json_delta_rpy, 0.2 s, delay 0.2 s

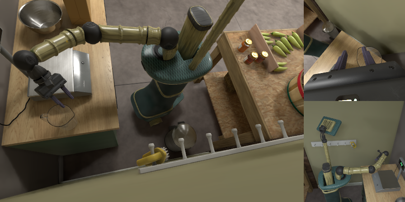R 637 155 248, -28 53 -80, 80 59 11, 45. Camera 478 523 1004, -27 -29 -92, -92 37 15

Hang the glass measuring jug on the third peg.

{"arm": {"position": {"x": 8.8, "y": -8.3, "z": -23.4}, "rotation": {"roll": -0.1, "pitch": 1.0, "yaw": -0.9}}}
